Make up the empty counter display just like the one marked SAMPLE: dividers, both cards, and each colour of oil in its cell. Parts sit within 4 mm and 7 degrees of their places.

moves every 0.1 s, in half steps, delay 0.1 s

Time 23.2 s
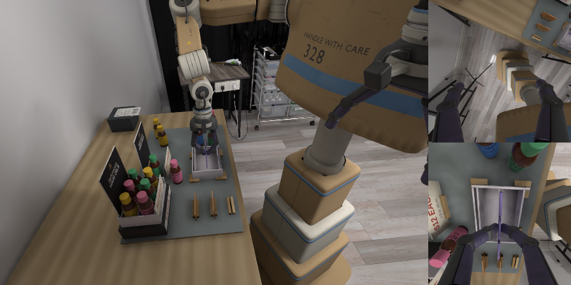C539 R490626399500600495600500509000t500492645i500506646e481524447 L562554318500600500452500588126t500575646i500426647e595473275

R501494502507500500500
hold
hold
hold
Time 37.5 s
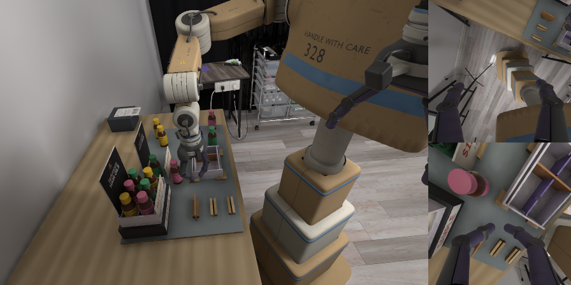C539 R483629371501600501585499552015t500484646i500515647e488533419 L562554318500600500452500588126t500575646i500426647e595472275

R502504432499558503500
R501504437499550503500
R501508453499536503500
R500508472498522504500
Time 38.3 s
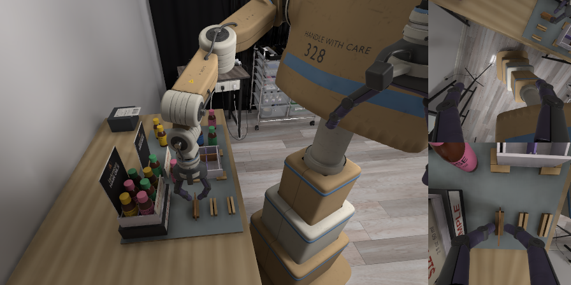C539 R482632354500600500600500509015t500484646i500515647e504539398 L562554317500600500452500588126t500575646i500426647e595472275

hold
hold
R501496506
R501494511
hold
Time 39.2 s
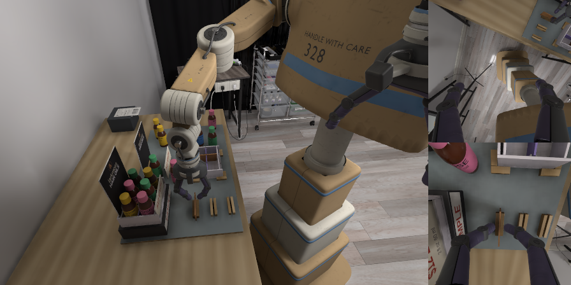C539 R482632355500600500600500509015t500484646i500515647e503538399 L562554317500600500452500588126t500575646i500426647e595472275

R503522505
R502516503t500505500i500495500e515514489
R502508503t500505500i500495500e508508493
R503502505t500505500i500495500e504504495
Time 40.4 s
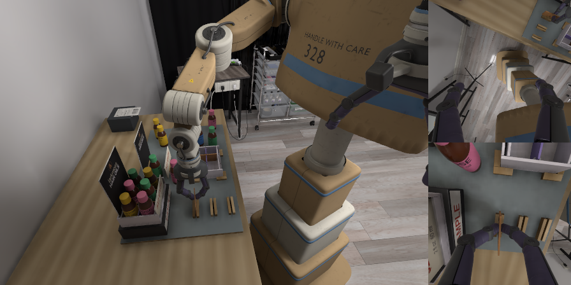C539 R482631356499600500598501518000t500493645i500507646e502538400 L562554317500600500452500588126t500575646i500426647e596473275

R510460554499436498500
R510474559502434499500
R510486561502434499500
R508490562502432499500
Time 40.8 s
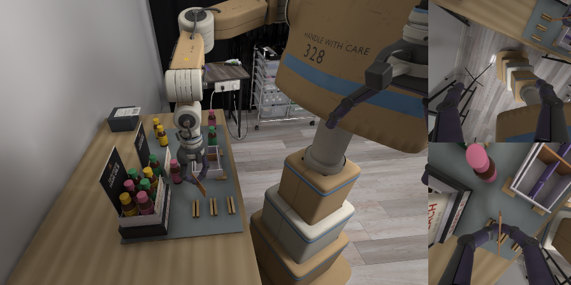C539 R484624366499600500580501560000t500493645i500507646e491530412 L562554318500600500452500588126t500575646i500426647e596473275

R507494561501434497500
R509496560501434497500
R508498562502434499500
R506498563500434500500
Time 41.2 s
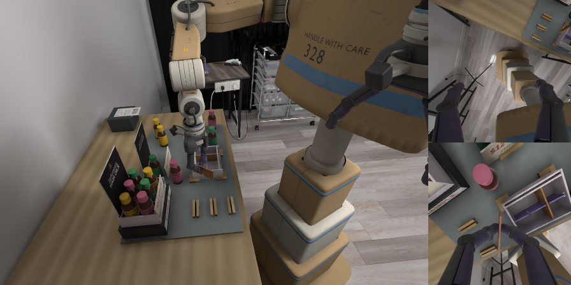C539 R485624379500600500543500590000t500493645i500507646e485526424 L562554318500600500452500588126t500575646i500426647e596473275

R507498565500436500500
R509500564502440499500
R507504549502456499500
R505508534502472499500
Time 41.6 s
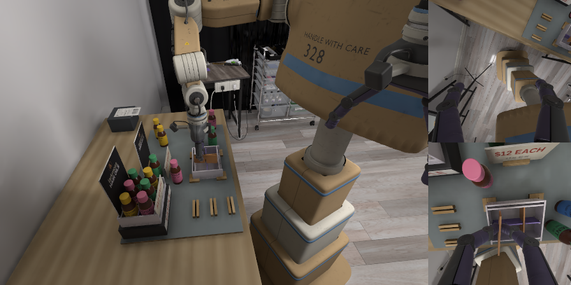C539 R486624391500600500500500600000t500493645i500507646e482523434 L562554318500600500452500588126t500575646i500426647e596473275

R503506517
hold
R503500501500500500500
R503498501
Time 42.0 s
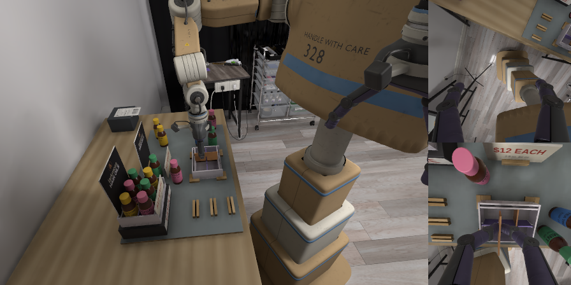C539 R487625394500600500492500600000t500493645i500507646e482523437 L562554318500600500452500588126t500575646i500426647e596473275

hold
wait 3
R502498496
hold
hold
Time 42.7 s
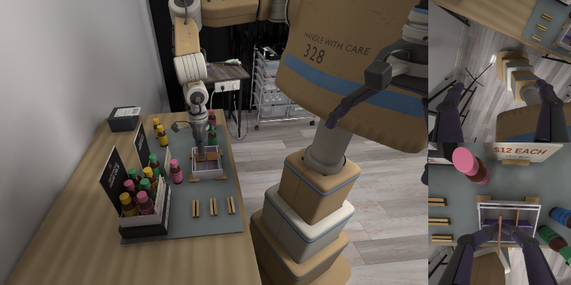C539 R487625394500600500491500600000t500493645i500507646e482524437 L562554318500600500452500588126t500575646i500426647e596473275

hold
R500500500
R500502500504500500500
R502506499507500500500
R502508499
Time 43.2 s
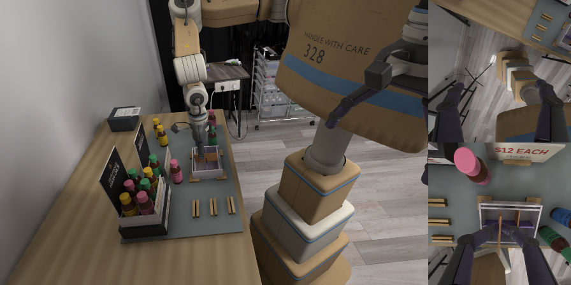C539 R486626394500600502491498600000t500493645i500507646e482524436 L562554318500600500452500588126t500575646i500426647e596473275

R502510499
R501508502
R501508502
R503508501500500500500
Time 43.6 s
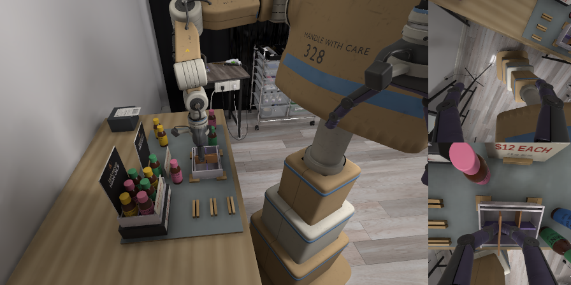C539 R486628393500600504491496600000t500493645i500507646e482526434 L562554318500600500452500588126t500575646i500426647e596473275

R503510501
R503510501
R501508502
R501508502
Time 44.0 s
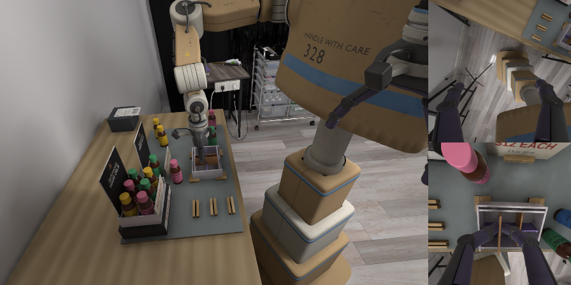C539 R487631393500600504491496600000t500493645i500507646e483527433 L562554318500600500452500588126t500575646i500426647e596473275

R501510502
R503510501
R503508501
R503508501
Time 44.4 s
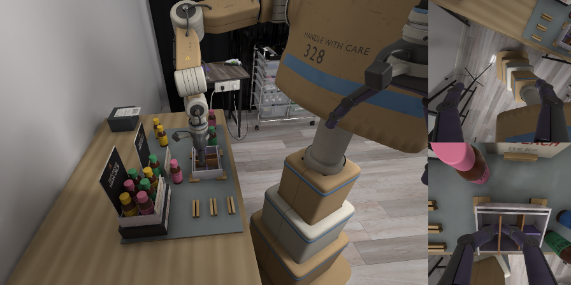C539 R486633393500600504491496600000t500493645i500507646e483529432 L562554318500600500452500588126t500575646i500426647e596473275

R501510502
R503510501
R503508501
hold
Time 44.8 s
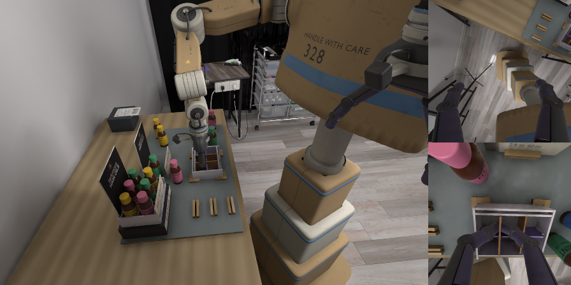C539 R486636393500600504491496600000t500493645i500507646e483531432 L562554318500600500452500588126t500575646i500426647e596473275

hold
hold
Rt500507497i500489495
R501498502t500501499i500498499
Rt500498500i500502500
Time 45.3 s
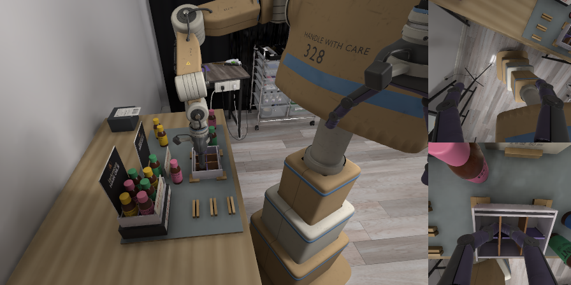C539 R486636393500600504491496600000t500493645i500507646e483531432 L562554318500600500452500588126t500575646i500426647e596473275

R503494501t500496500i500503500
R503476501500508500500t500493500i500507500
R498456501500518500500t500493500
R486450503500536500500t500496500
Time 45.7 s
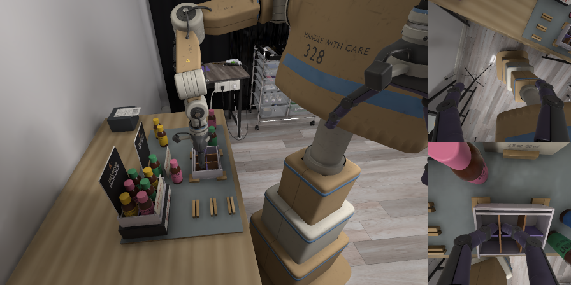C539 R486633393500600504495496600009t500487646i500512646e483530432 L562554318500600500452500588126t500575646i500426647e596473275

R471454505500552500500
R459466509502564499500
R453476511502566499500
R452486513500568500500
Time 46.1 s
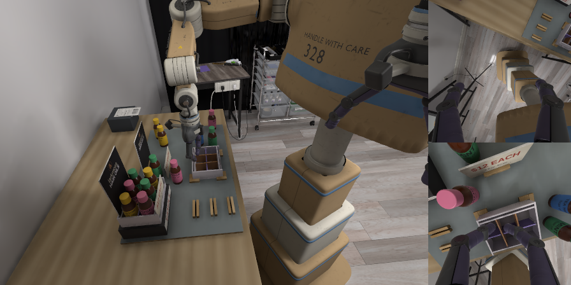C539 R480626394502600504533496594014t500484646i500515647e482526436 L562554318500600500452500588126t500575646i500426647e596473275

R452492513500568500500
R454496512500566500500
R451496512501566502500
R451498512501566502500
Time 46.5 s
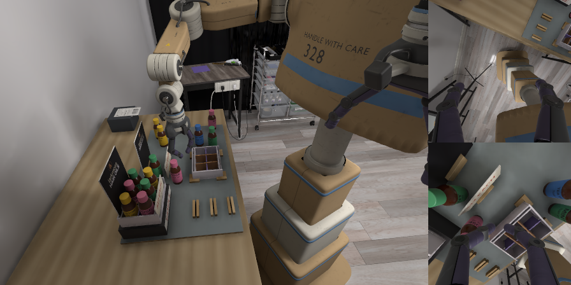C539 R469624397504600502574496568015t500484646i500515647e482527439 L562554318500600500452500588126t500575646i500426647e596473275

R450500510501566502500
R445502508501566502500
R448504507500560500500
R461506504498544501500
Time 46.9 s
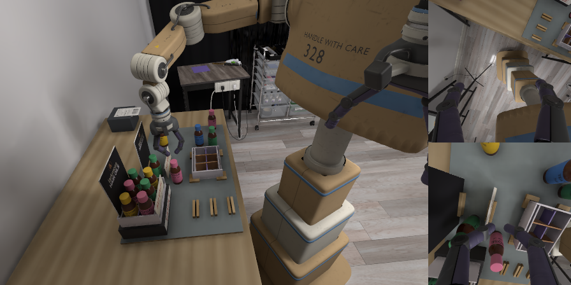C539 R458625399505600501596495526015t500484646i500515647e482530437 L562554318500600500452500588126t500575646i500426647e596473275

R476508502499528503500
R491508501
R499502503501504502500
hold
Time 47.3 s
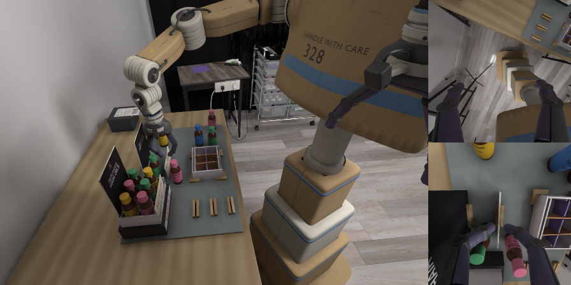C539 R453627399505600500599495509015t500484646i500515647e483532433 L562554318500600500452500588126t500575646i500426647e596473275

hold
R503498501
hold
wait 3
R505496501
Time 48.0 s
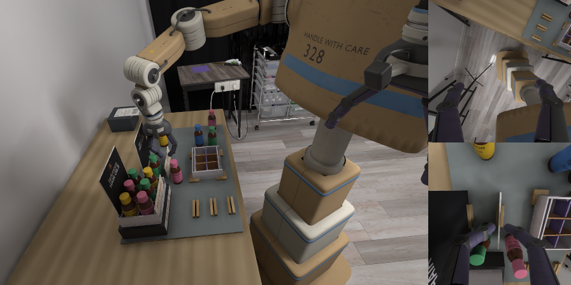C539 R453627399504600500600496509015t500484646i500515647e483533433 L562554318500600500452500588126t500575646i500426647e596473275

hold
hold
R504496502
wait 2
R503508501t500504500i500495500
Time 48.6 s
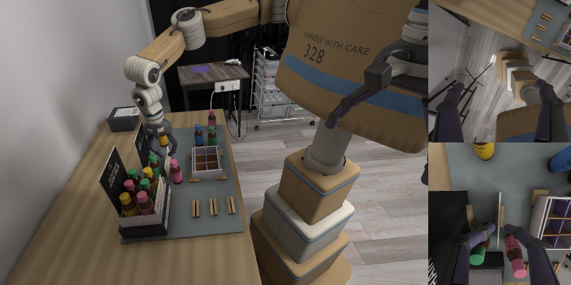C539 R453627399504600500600496509015t500484646i500515647e483533433 L562554318500600500452500588126t500575646i500426647e596473275

R503520501499500498500
R503522501t500504500i500495500
R504518502t500504501i500495500
R504508502t500504500i500495500
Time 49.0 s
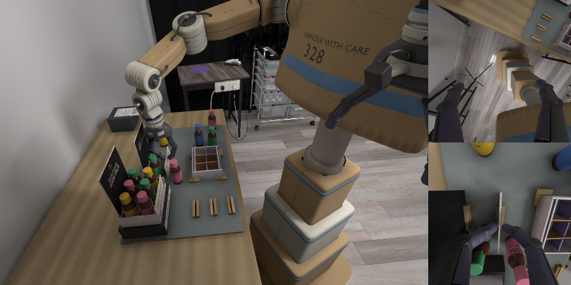C539 R453631399505600500599495509005t500488646i500510647e484535431 L562554318500600500452500588126t500575646i500426647e596473275

R504502502t500504500i500495500
Rt500501500i500499500
Rt500505498i500492496
R505496501t500510495i500485492
R505492501t500513494i500481490
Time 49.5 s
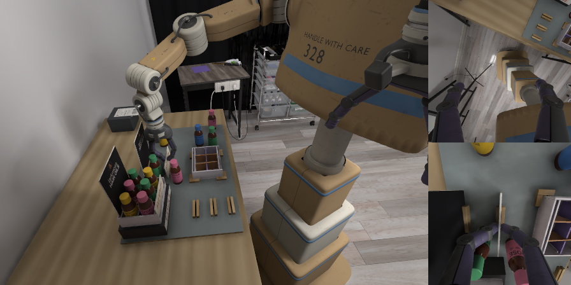C539 R453632399505600500599495509000t500491646i500507647e485536431 L562554318500600500452500588126t500575646i500426647e596473275

R505474504t500512494
R508458507t500512494
R525454520e485464543
R547460530e486468564
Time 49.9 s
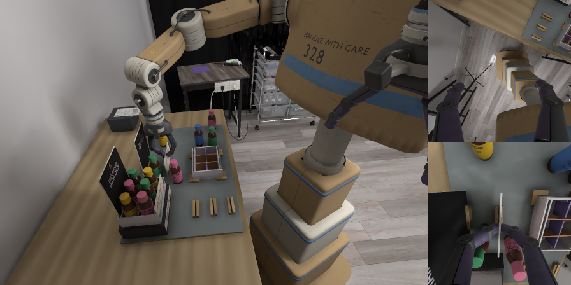C539 R453627399505600500600495509000t500493645i500507646e483533434 L562554318500600500452500588126t500575646i500426647e596473275

R568464535
R583470528500500500500e495480563
R598474513501500502500e498480540
R611480496501500502500e500492521
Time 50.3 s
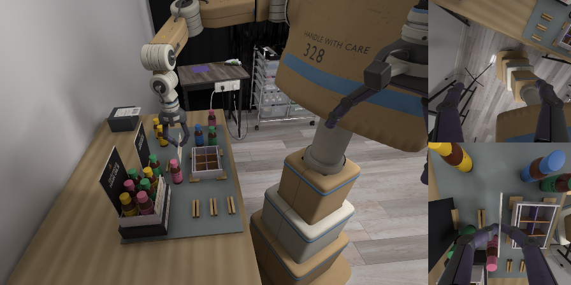C539 R468621406503600500600497509000t500493645i500507646e481527449 L562554318500600500452500588126t500575646i500426647e595473275

R617486484499500503500e499492494
R615492480e498490469
R602496481501500502500
R588500484
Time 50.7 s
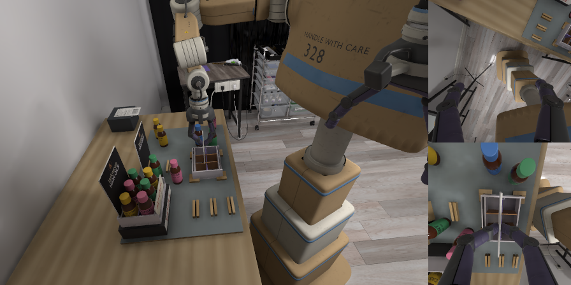C539 R490618402501600500600500509000t500493645i500507646e481524450 L562553318500600500452500588126t500575646i500426647e595473275

R562506492500500500500
R538510494e500502477
R520508498e500496484
R507502500e499490491
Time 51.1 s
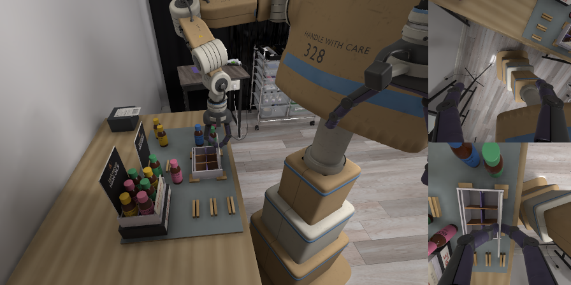C539 R502620401500600500600500509000t500493645i500507646e481526443 L562554318500600500452500588126t500575646i500426647e595473275

hold
hold
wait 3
R501498502
R500498500
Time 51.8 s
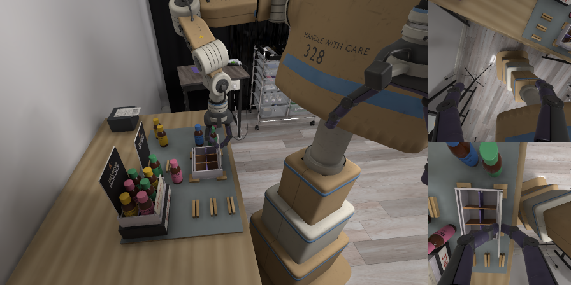C539 R502620401500600500600500509000t500493645i500507646e481525442 L562554318500600500452500588126t500575646i500426647e596473275

hold
hold
hold
R501500502499500498500
R500504500499500494500
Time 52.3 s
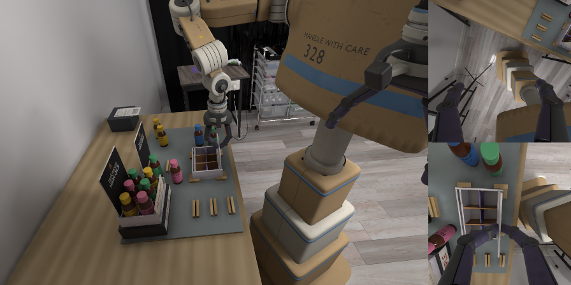C539 R502620400500600500600500509000t500493645i500507646e481525442 L562554318500600500452500588126t500575646i500426647e596473275

R500506500499500491500
R500508500
R503508501
R503508501
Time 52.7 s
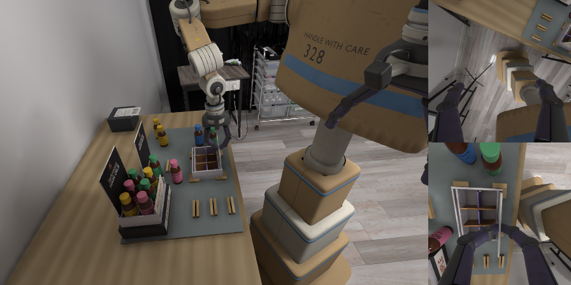C539 R501622400505600500600495509000t500493645i500507646e481526443 L562554318500600500452500588126t500575646i500426647e596473275

R503510501
R503510501
R501508502
R501508502
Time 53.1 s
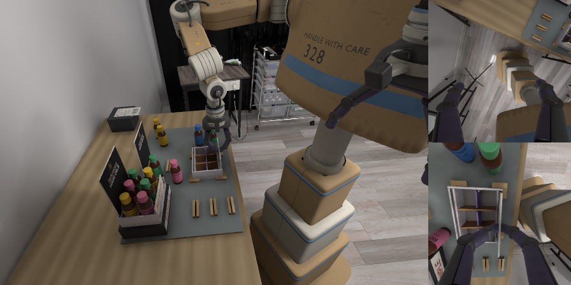C539 R502625400505600500599495509000t500493645i500507646e481528443 L562554318500600500452500588126t500575646i500426647e596473275

R501510502
R503510501
R503508501
R503508501
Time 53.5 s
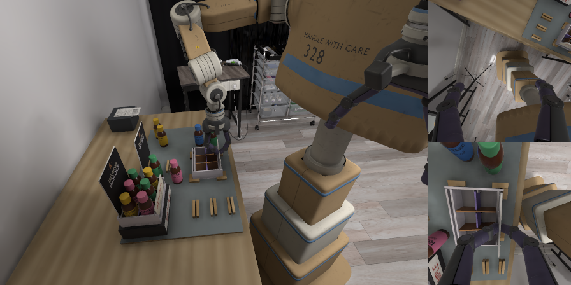C539 R502627400505600500600495509000t500493645i500507646e481530443 L562554318500600500452500588126t500575646i500426647e596473275

R503508501
R503510501
R501510502
R501510502
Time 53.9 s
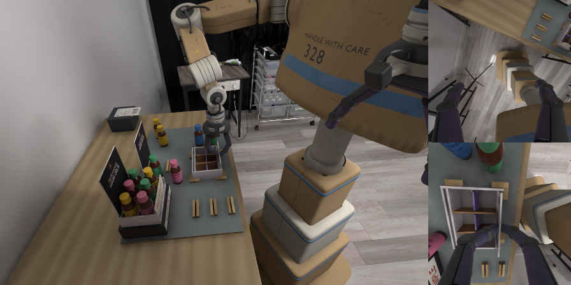C539 R502630400505600499600495509000t500493645i500507646e482531443 L562554318500600500452500588126t500575646i500426647e596473275

R501506502
hold
R503498501
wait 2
Rt500506498i500490496
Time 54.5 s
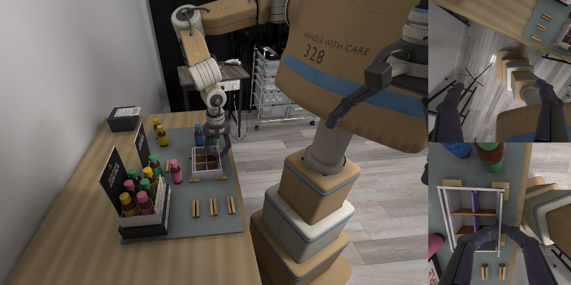C539 R502631400505600499600496509000t500493645i500507646e482532443 L562554318500600500452500588126t500575646i500426647e596473275

R503500501t500501500i500499500
Rt500498500i500502500
R503494501t500496500i500504500
R500478500t500492500i500507500
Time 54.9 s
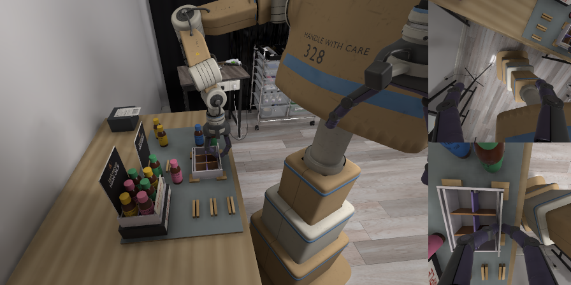C539 R502631400505600499600496509001t500491646i500509647e482533443 L562554318500600500452500588126t500575646i500426647e596473275

R496462500t500492500i500507500
R480454502t500496500
R461452500498500501500
R436448500497500502500
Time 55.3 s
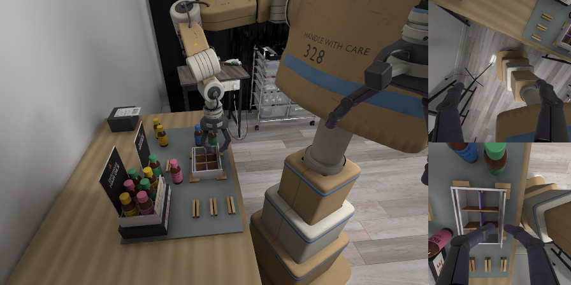C539 R499624400504600499600496509015t500483646i500516647e481528444 L562554318500600500452500588126t500575646i500426647e596473275

R417444499497500502500
R409440499495500503500e501454522
R409440499495500503500e499456519
R408440497493500504500e501460511
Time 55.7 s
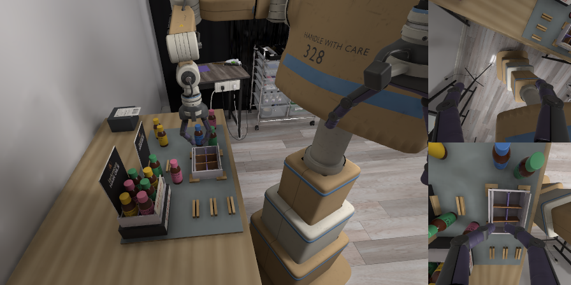C539 R481613400503600496600498509016t500484646i500516647e481520450 L562554318500600500452500588126t500575646i500426647e596473275

R410442496493500504500
R408444497494500506500
R408446497494500506500
R403450496493500504500
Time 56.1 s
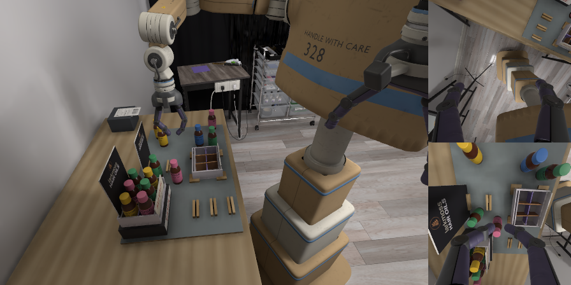C539 R461601399500600491600500509016t500484646i500516647e481512451 L562554318500600500452500588126t500575646i500426647e595472275

R406460496493500504500
R408474497494500506500
R425490497
R446504499
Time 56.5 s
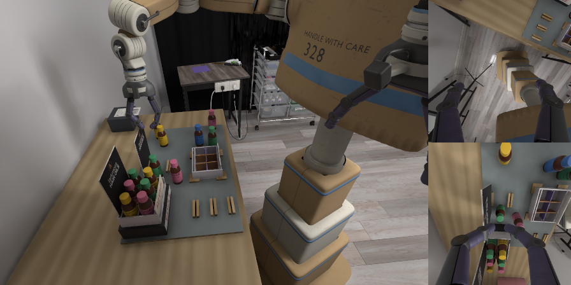C539 R441595398499599486600502509016t500484646i500516647e482510444 L561554318500600500452500588126t500575646i500426647e595472275

R469512499499502503500
R487510501
hold
R504500502
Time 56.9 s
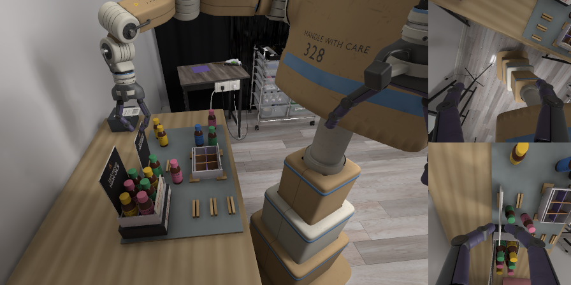C539 R435597397498599486600503509016t500484646i500516647e482512436 L562554318500600500452500588126t500575646i500426647e595472275

hold
hold
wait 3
R508496502
hold
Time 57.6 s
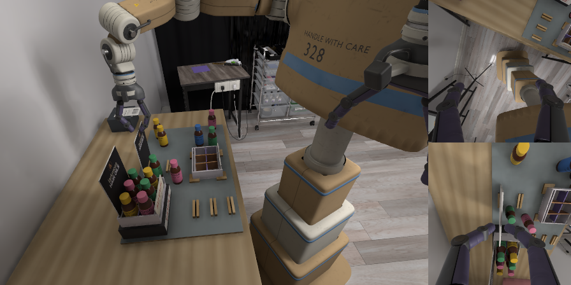C539 R435597397498599486600504509016t500484646i500516647e482513436 L562554318500600500452500588126t500575646i500426647e595472275

hold
hold
R505510501t500504500i500495500
R508522502499500503500
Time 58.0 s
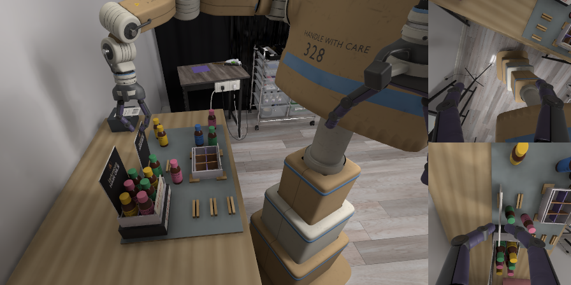C539 R435597398498599486600504508016t500484646i500516647e482512436 L562554318500600500452500588126t500575646i500426647e595472275

R508524502t500504500i500495500
R505516501t500504500i500495500
R504508502t500504500i500495500
R504502500t500504500i500495500
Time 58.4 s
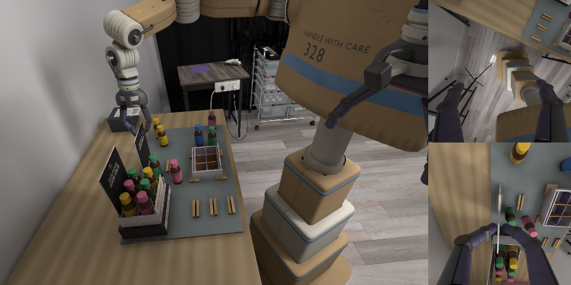C539 R436602398497599485600505508005t500489646i500511647e482515438 L562554318500600500452500588126t500575646i500426647e595472275

Rt500504501i500495500
Rt500502499i500495498
R504496502t500506496i500488494
R504490502t500511494i500482490
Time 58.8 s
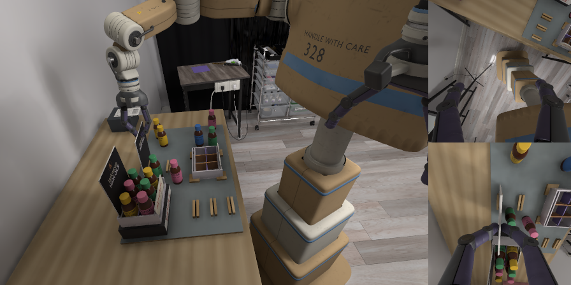C539 R436602398497599486600505508000t500492647i500508648e482515438 L562554318500600500452500588126t500575646i500426647e595472275

R504470502t500513493i500482490
R505448501t500513494
R505422501
R505406501
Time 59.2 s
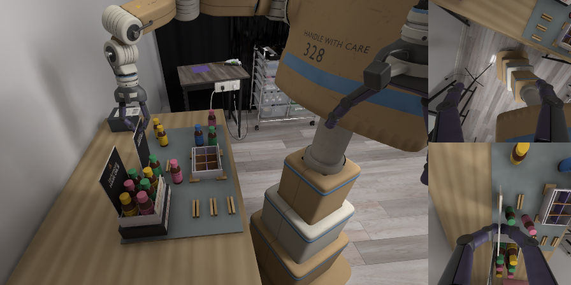C539 R435597398496599485600505508000t500492645i500506646e482512439 L561554318500600500452500588126t500575646i500426647e595472275

R507408500
R513422502
R527440507
R546456515e509460541
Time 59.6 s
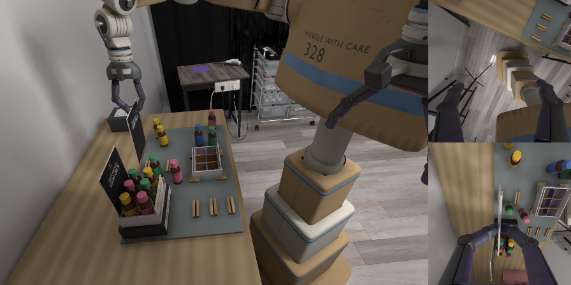C539 R436579398496599485600505508000t500492645i500506646e483502439 L562554318500600500452500588126t500575646i500426647e595472275

R569476525501500497500e511466563
R589490530501500495500e511476572
R600508526500500493500e508492567
R601526516500500493500e505506553
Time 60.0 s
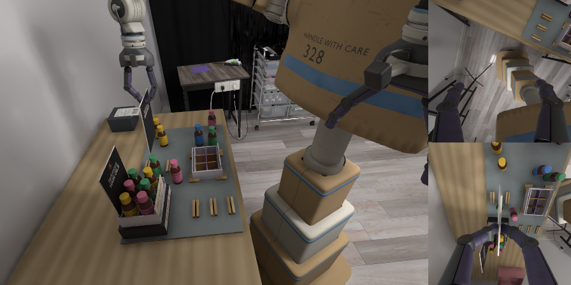C539 R449574402497599486600504508000t500492645i500506646e485495453 L562553318500600500452500588126t500575646i500426647e596473275

R602540501500500493500
R594544488
R582546478
R566542474
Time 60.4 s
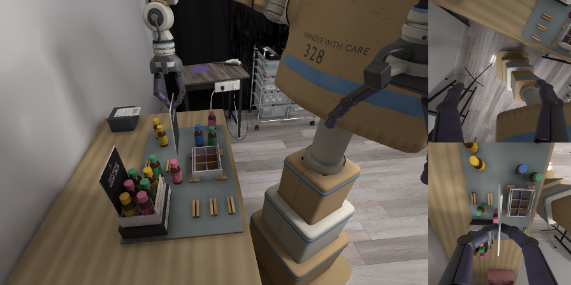C539 R468581403500599486600501508000t500492645i500506646e486498462 L562554318500600500452500588126t500575646i500426647e596473275

R542534481
R525528488
R513516495
R506506499
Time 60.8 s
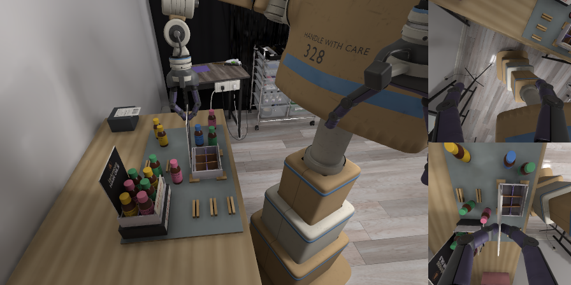C539 R478589399501599486600500508000t500492645i500506646e484502459 L562554318500600500452500588126t500575646i500426647e596473275

hold
hold
hold
hold
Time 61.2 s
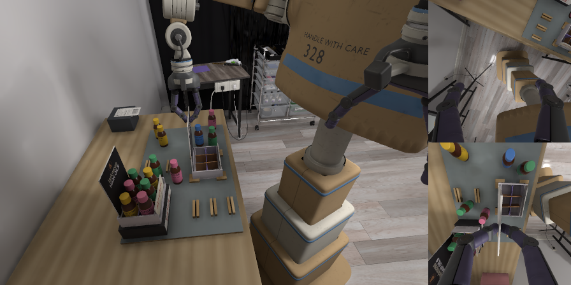C539 R478590399501599486600500508000t500492645i500506646e484502459 L562554318500600500452500588126t500575646i500426647e596473275

hold
R500496500
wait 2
R502498499
hold
